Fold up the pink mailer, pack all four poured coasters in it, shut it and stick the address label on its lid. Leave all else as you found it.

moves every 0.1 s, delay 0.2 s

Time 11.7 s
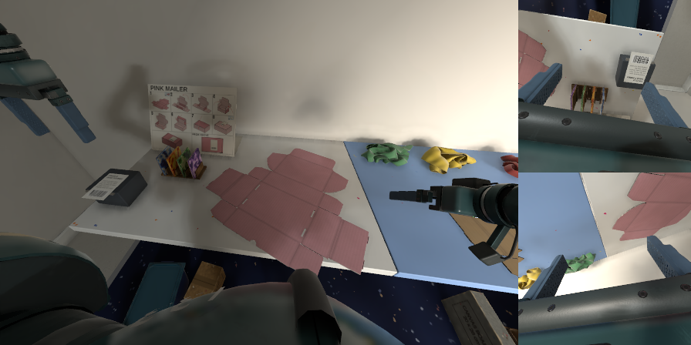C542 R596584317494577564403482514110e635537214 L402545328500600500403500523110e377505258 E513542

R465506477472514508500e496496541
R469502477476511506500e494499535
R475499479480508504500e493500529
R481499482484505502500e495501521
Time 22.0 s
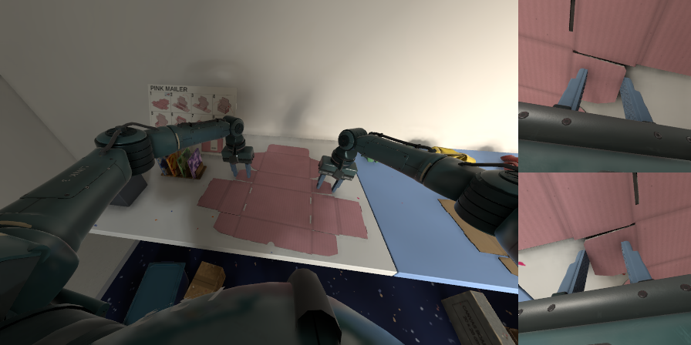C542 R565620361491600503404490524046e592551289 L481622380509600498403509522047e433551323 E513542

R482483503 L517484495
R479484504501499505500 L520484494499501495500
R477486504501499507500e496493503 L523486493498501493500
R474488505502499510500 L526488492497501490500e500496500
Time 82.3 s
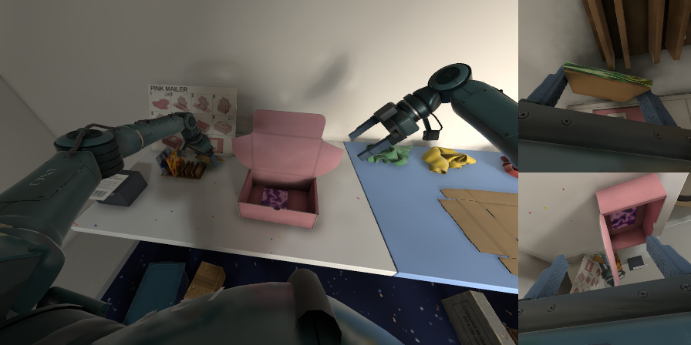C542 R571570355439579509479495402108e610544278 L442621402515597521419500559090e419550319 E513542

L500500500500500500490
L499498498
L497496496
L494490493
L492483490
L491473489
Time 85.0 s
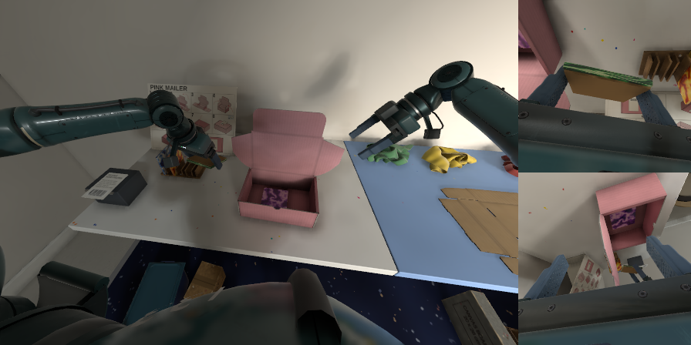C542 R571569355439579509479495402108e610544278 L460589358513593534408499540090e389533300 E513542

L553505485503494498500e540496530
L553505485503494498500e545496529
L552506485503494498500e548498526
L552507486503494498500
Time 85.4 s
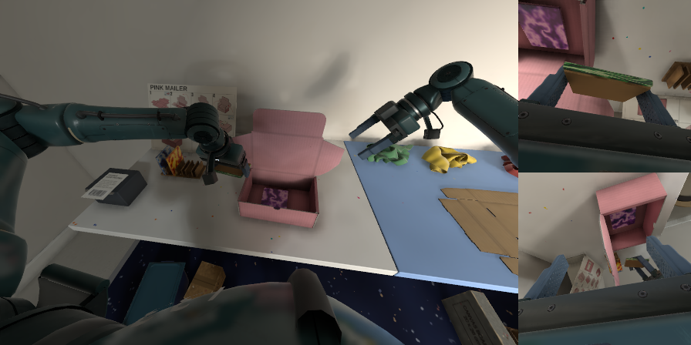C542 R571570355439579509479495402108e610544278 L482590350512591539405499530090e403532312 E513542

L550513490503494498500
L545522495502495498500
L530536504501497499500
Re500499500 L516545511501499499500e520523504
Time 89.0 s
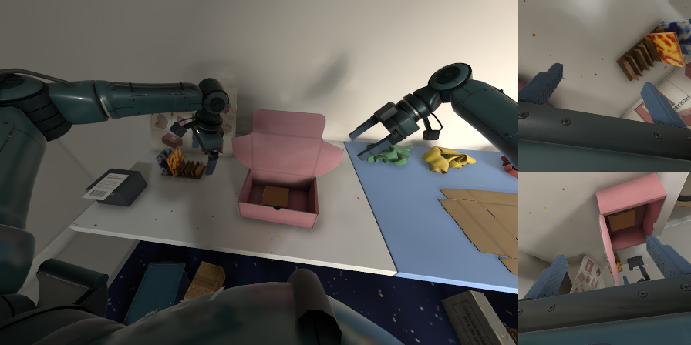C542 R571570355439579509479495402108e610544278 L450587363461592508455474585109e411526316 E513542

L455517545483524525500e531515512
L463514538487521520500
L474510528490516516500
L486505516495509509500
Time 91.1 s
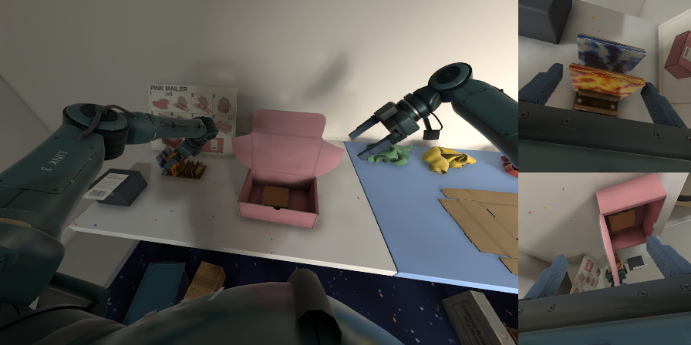C542 R571570355439579509479495402108e610544278 L412606390424564510513500599109e426540322 E513542

L500500500
hold
L500500500500500500474
hold
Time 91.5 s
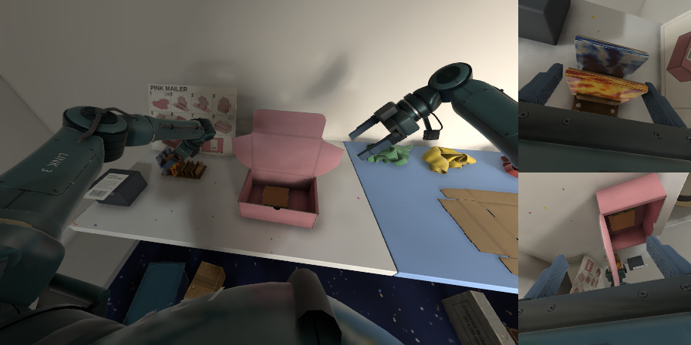C542 R571570355439579509479495402108e610544278 L410608390424564510513500599109e425541322 E513542

hold
hold
hold
hold
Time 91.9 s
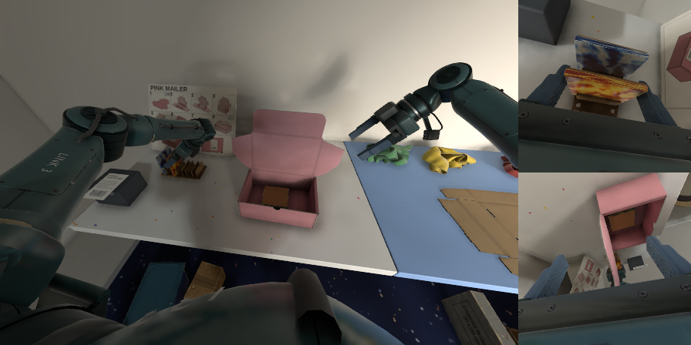C542 R571570355439579509479495402108e610544278 L410608390424564510513500599090e425541322 E513542

L500499500
L500493500500500500490
L500485500
L500472500
L501463499
L504458496501498499500
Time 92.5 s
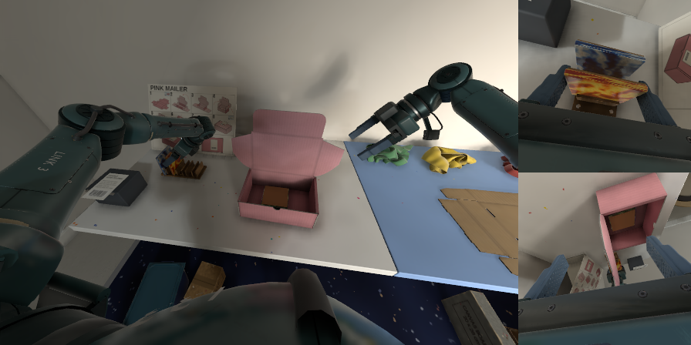C542 R571570355439579509479495402108e610544278 L410605390424564510513500599090e424539322 E513542

L509461492503496497500
L518474485506492493500
L525489479508489490500
L528497477508488488500e491491495
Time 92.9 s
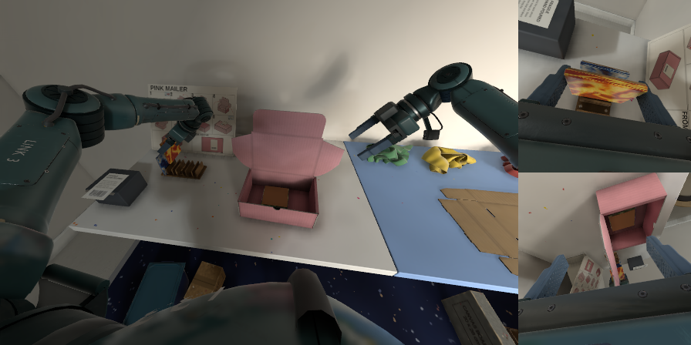C542 R571570355439579509479495402108e610544278 L412589388425566509511498599090e420531320 E513542

L529498477508488488500
L529498477508487488500
L529499477508487488500
L529498477508488487500
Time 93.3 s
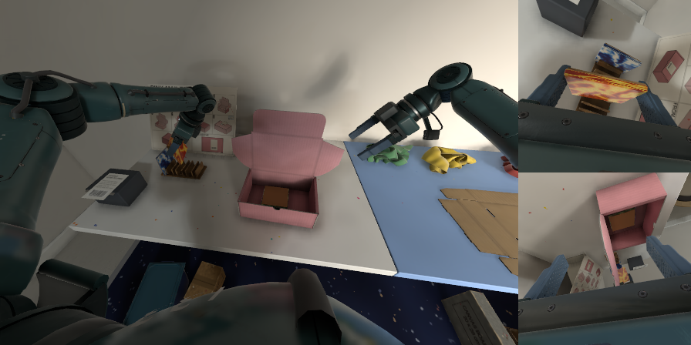C542 R571570355439579509479495402108e610544278 L424586379436576507493485599090e415526317 E513542

L529498477508488487500
L529498478508487488500
L530499479508487488500
L531499479509488488500e493499496
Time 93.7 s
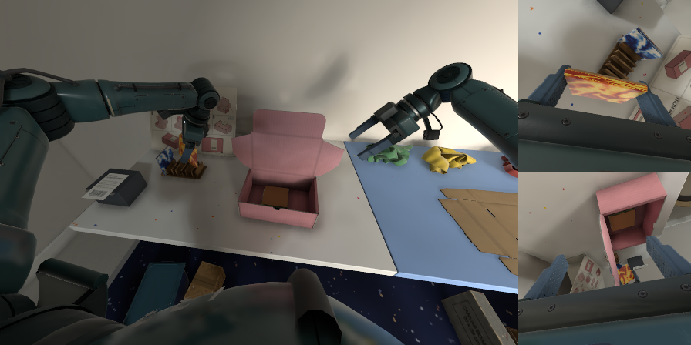C542 R571570355439579509479495402108e610544278 L436585370449586506472477593090e411526315 E513542

L531500480509488488500e496496497
L532501481508488487500
L533502482508488487500
L534502484508488487500
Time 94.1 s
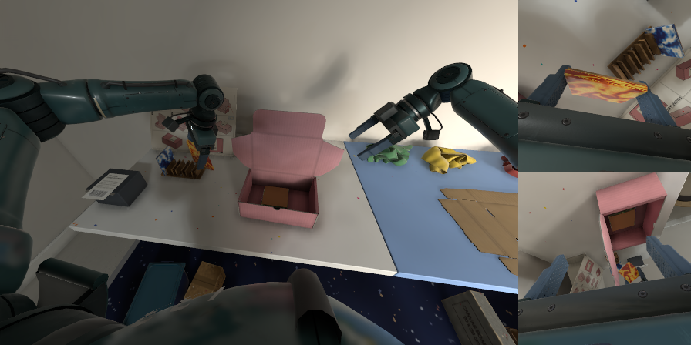C542 R571570355439579509479495402108e610544278 L450584361463592510451471582090e409526314 E513542

L535504485508488488500
L536505486508488488500
L538506487509488487500
L539507488509488487500e511502506
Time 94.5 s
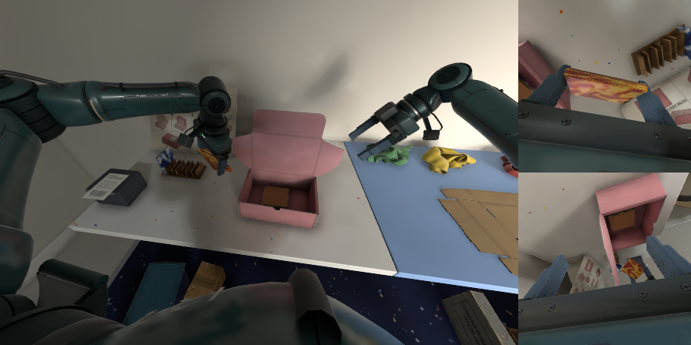C542 R571570355439579509479495402108e610544278 L464585354478596516432473568090e409527314 E513542

L539508489508488487500e514502507
L540508489508488488500e518504509
L540509490509488487500e519506509
L540509490509488487500
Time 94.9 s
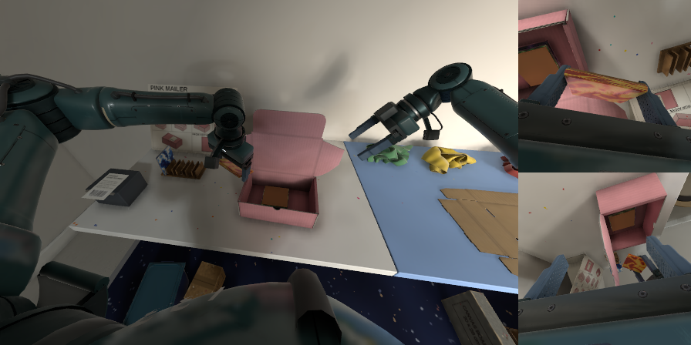C542 R571570355439579509479495402108e610544278 L481588349491596526417479551090e414528317 E513542

L540509490508488487500
L541511491508488487500
L539516493508489488500
L530528500506492491500e524519507
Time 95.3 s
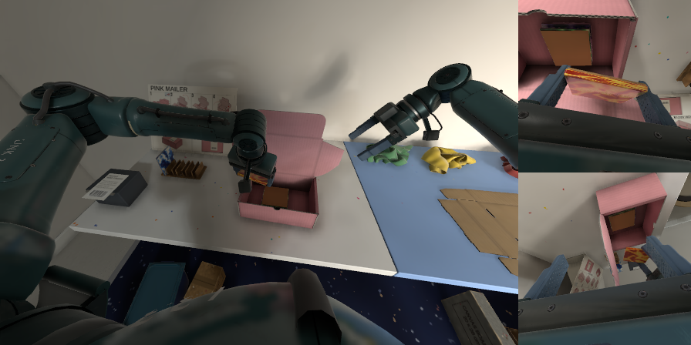C542 R571570355439579509479495402108e610544278 L498592345502593537406489533090e423532321 E513542

L521540507504494494500e520524504
L511544510502497496500e512523502
Re500503499 L504542510
L501530506
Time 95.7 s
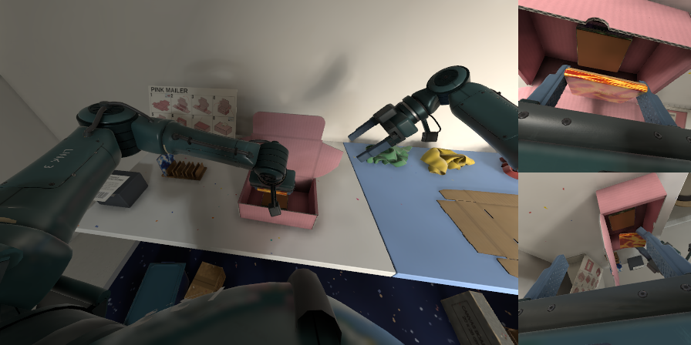C542 R571571355439579509479495402108e610545278 L511605344508588547402499519090e434541324 E513542

L500522500
L499513499
L499504500
hold
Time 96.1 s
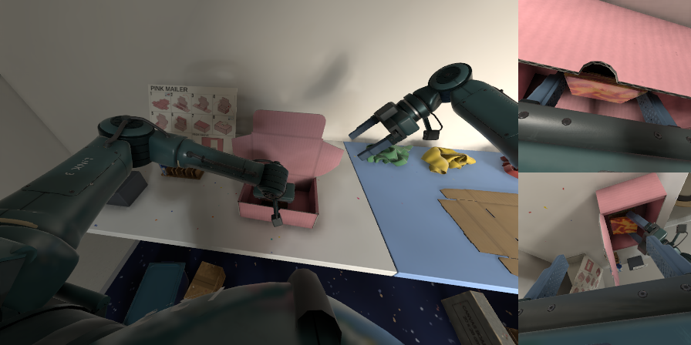C542 R571570355439579509479495402108e610544278 L512618347509588547402500519090e437547324 E513542

hold
L499503500499500501519
hold
hold
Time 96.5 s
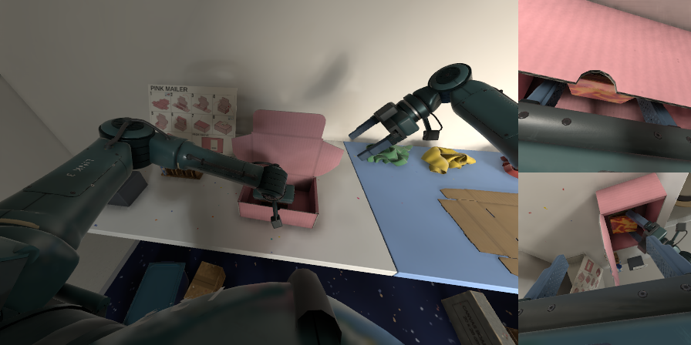C542 R571570355439579509479495402108e610544278 L512618347510587548402501519090e436547324 E513542

L500501500500500501500
hold
hold
hold
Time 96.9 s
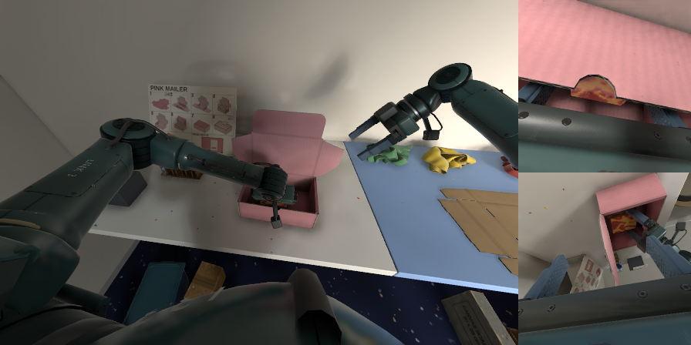C542 R571570355439579509479495402108e610544278 L512619346509588547402500519109e437547324 E513542

hold
L499491498
L498477495
L495461491500501501500
L488450486499502503500
L473452490496506507500
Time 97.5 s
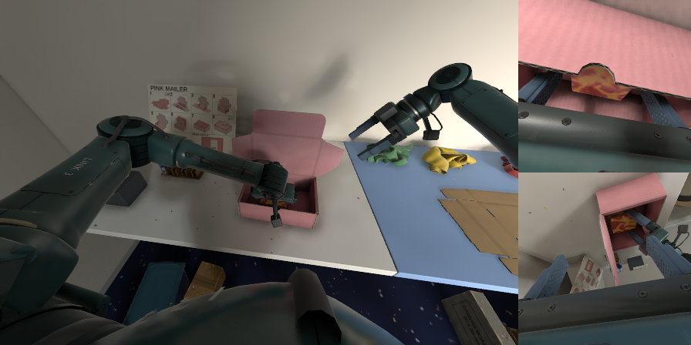C542 R571570355439579509479495402108e610544278 L512615345509588547402500519109e436545324 E513542

L453465502492512513500
L439476513489516518500
L433481517488517520500e459481483
L433483518487518520500e464483482
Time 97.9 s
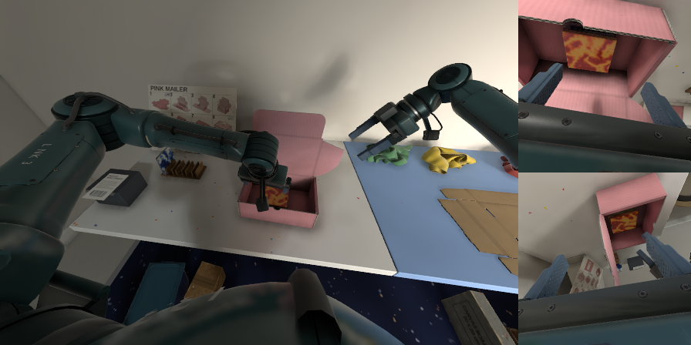C542 R571570355439579509479495402108e610544278 L501596343505591542404492528109e425534322 E513542

L433484519487518520500e470488483
L432488522486519522500e479492487
L432492526485520523500e488495492
L434498531484521525500e498496498
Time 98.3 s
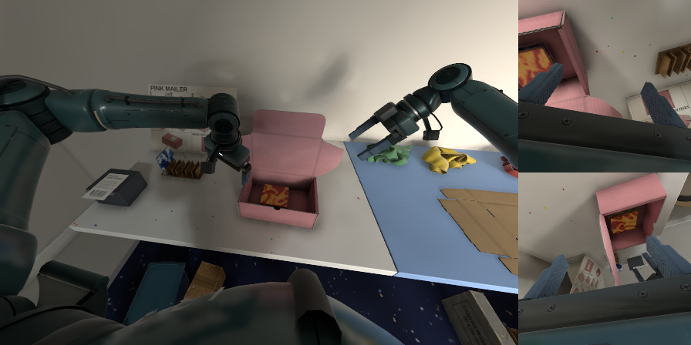C542 R571570355439579509479495402108e610544278 L473588350488596525420475555109e409527314 E513542

L437504536482523526500
L441509540481524527500
L444515542481524528500
L446518544481523528500
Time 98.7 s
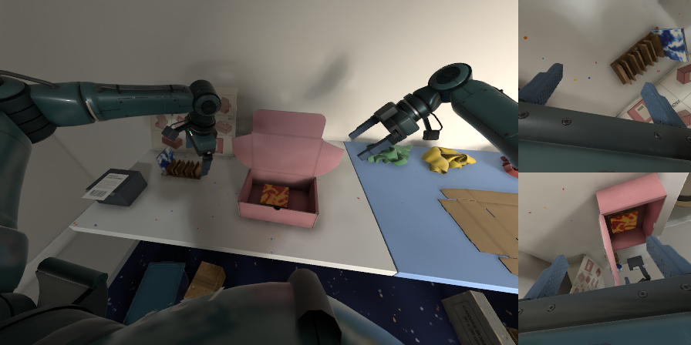C542 R571570355439579509479495402108e610544278 L446587362462592511452470583109e407526313 E513542

L448518546481523528500e533514516
L454516541484522525500e530514514
L464512533487518520500
L477508522492512513500
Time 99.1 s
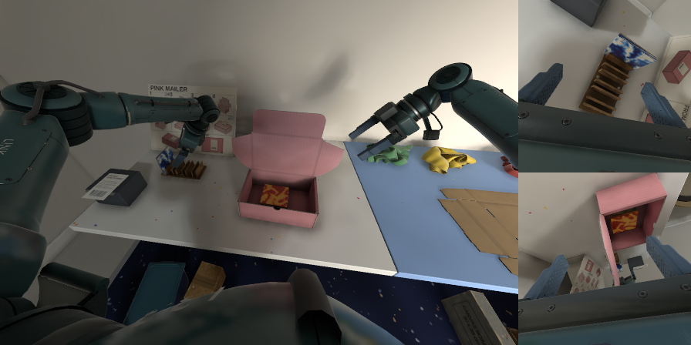C542 R571570355439579509479495402108e610544278 L422594380432573506493486599109e418531319 E513542

L490504511497506507500
L497501503
hold
hold
